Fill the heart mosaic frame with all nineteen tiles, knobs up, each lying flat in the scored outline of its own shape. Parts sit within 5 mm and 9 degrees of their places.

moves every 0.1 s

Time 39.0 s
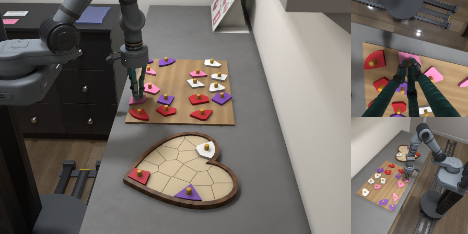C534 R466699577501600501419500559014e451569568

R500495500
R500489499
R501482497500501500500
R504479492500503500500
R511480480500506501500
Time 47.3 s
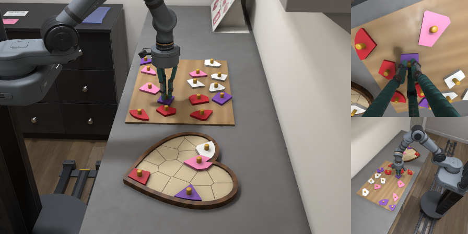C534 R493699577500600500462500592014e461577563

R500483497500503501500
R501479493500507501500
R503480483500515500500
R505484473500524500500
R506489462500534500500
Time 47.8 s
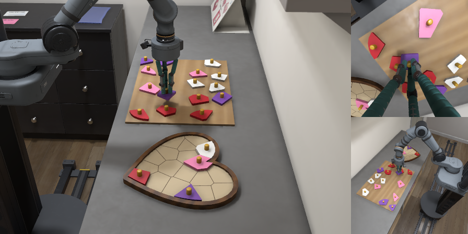C534 R494689570500600501484499599014e457571557

R507493454500541501500
R507497451500545500500
R507499450499546500500
R507500450499546500500
R508501449499546500500
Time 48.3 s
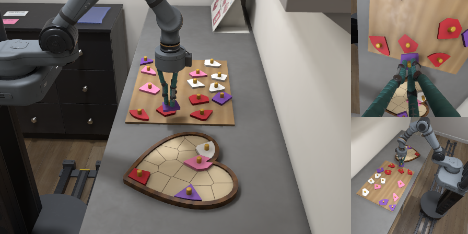C534 R499687543500600501563499578014e459570541

R508501449499547500500
R508500449499547500500
R508500449499546500500
R508500449499546500500
R508500449499546500500
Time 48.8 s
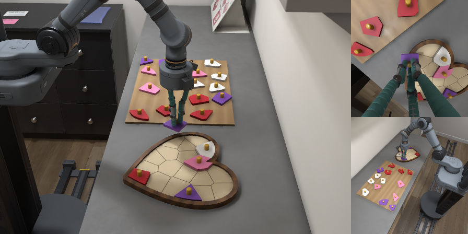C534 R503687515500600501600500500014e461573525

R508500450500547500500
R508501450500547500500
R508501449499546500500
R508502450499545500500
R507504452499543500500
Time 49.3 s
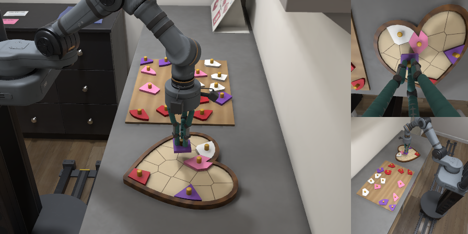C534 R508687487500600501564501423014e464581508

R506506460499537500500
R505508468499530500500
R504511480499519500500
R502512490499510500500
R501509497
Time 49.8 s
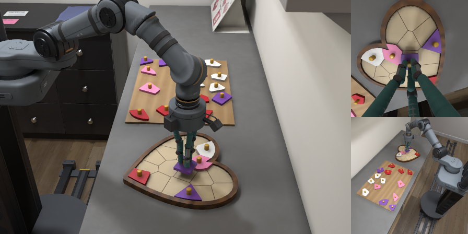C534 R510692472499600501520501402014e466591499

R500506500
R500503500
hold
hold
hold
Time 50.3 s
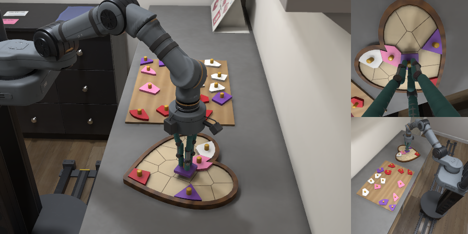C534 R510694472500600501520501402014e467592498

R500502500500501499500
R500505500499501498500
R499507500
R500508500
R500508500
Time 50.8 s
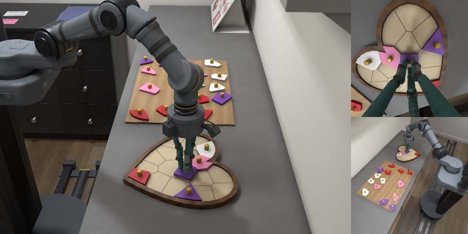C534 R510697472501600500519499402014e467592499

R500506500
hold
hold
R500501500500500500513
hold
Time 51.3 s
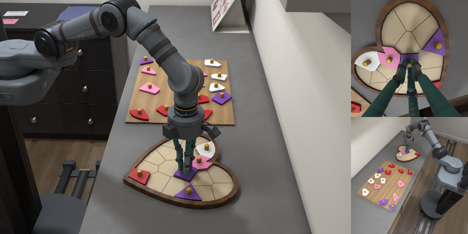C534 R510698472501600500519499402015e467593499

hold
hold
R500499500
R500495500
R500491501
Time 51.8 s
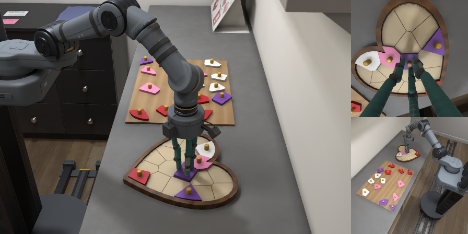C534 R510697472502600500519499402027e467593499

R500487503500497500500
R499485507500494501500
R497485517500486501500
R495488529500477500500
R493491540500469500500
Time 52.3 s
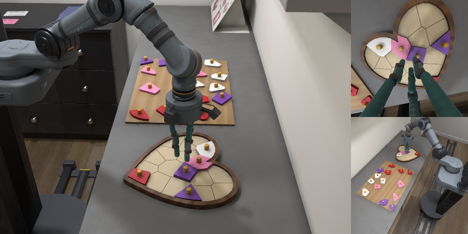C534 R509690479501600500540499408027e465585504

R491494547500463501500
R491497551500460501500
R491499553500458501500
R491500553501458501500
R490500553501458501500
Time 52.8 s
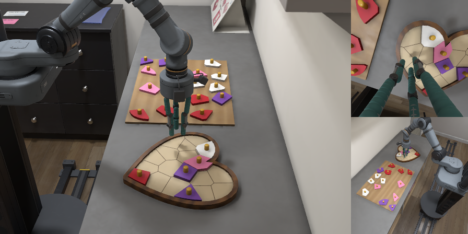C534 R503689510501600500595499468027e462575521

R490500552501458500500
R491500553501458500500
R491501553500458501500
R491502552500458501500
R491503551501459501500
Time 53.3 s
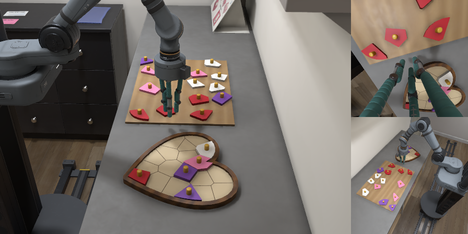C534 R498689539500600500588500547027e460571539

R491504549501461500500
R492505542501466500500
R494506533501473500500
R496506521501483501500
R498504511500492501500
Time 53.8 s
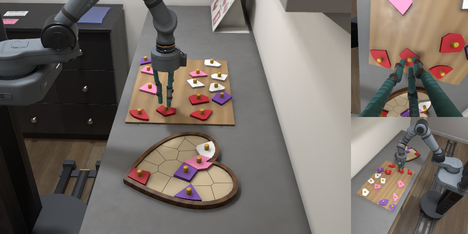C534 R494692557500600500555500584027e459571551

R499502504500497500500
R500500501
hold
hold
R500505499501501500500
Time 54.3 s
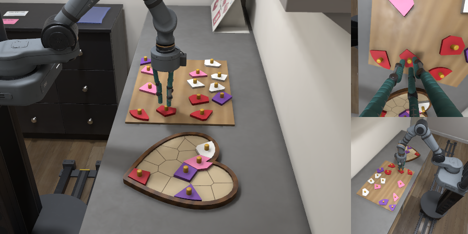C534 R494693557500600500554500584027e459571552

R500511499
R501514499
R501514499500501500481
R500509500
R499505500
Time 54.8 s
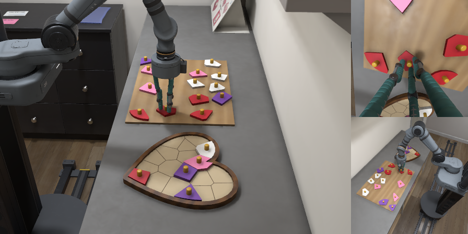C534 R494699557500600501555499584027e463575552

hold
hold
hold
hold
hold
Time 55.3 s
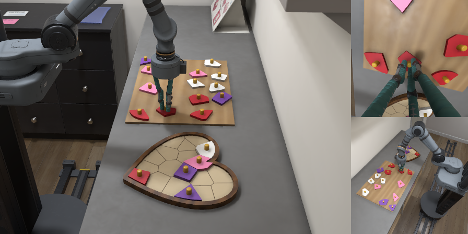C534 R494699557500600501555499584015e464575552

hold
hold
R500495500
R500489500
R501483498500503500500
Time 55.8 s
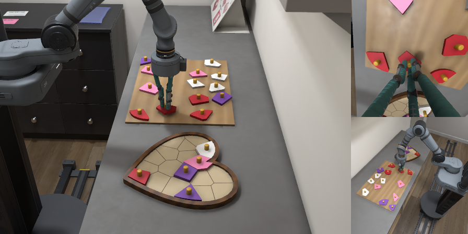C534 R494696557500600501555499583014e462574552

R502480493500506500500
R504480484500514500500
R506483475500524500500
R509489465500533500500
R512494459500540501500
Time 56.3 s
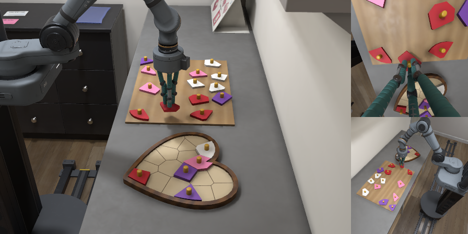C534 R498687544501600501585499553014e458569545

R512498455500543501500
R512500454499544500500
R512500454499545500500
R512500454499545500500
R512500453499545500500
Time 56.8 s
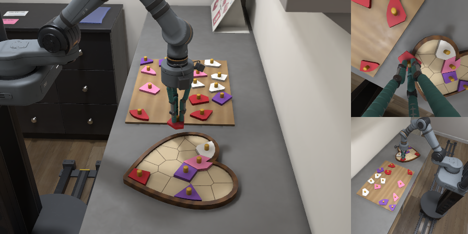C534 R504687519500600501596500470014e462573530

R512501454499545500500
R512502455499544500500
R511503457499542499500
R510506463499536499500
R508509471500528500500
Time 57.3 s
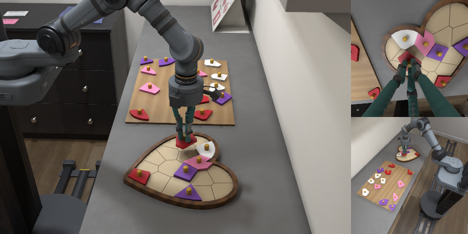C534 R511689496500600501549501413014e465581516

R505511482500518500500
R502512490499509499500
R501509497499503499500
R500506501
hold
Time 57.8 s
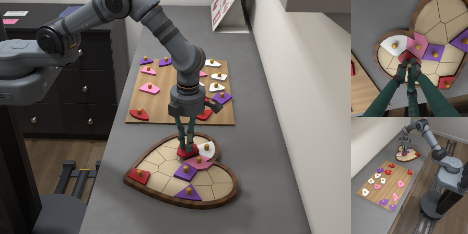C534 R512694492501600501537500407014e467586513

R500501500
hold
hold
R500503500500499500500
R499506501499498500500
R500508501e503502498
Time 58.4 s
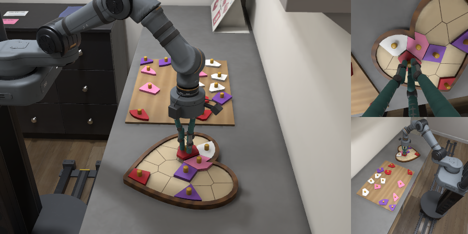C534 R512696493501600500539500408014e468587513

R500509500
R500507499
R500505499
hold
hold
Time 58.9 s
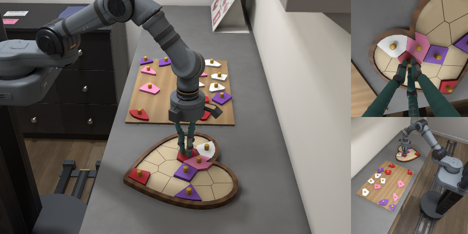C534 R512698492501600500539499408014e469588512

R501500500500500500513
hold
R500500500
hold
hold
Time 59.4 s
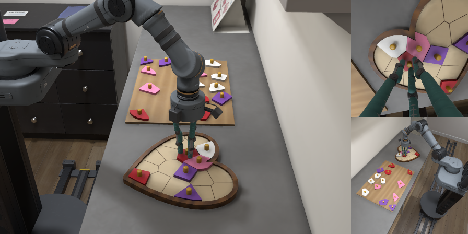C534 R512698492501600500539499408027e469588512

hold
hold
R500496500
R500492501
R500487504
R501484509500499501500
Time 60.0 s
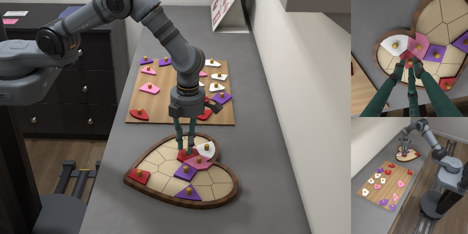C534 R512694493501600500539499408027e468586512

R502485520500497501500
R504488533500495500500
R505491547500494500500
R506494557500493500500
R507498561500492500500
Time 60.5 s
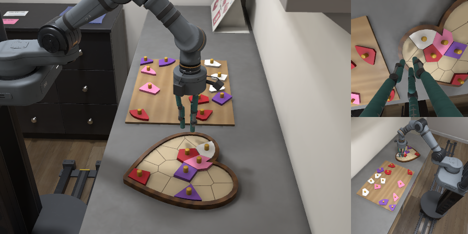C534 R514689517501600500549499413027e467581526

R506500562500492501500
R506500562501492501500
R507500562501492500500
R507500563500492500500
R506500563500492500500
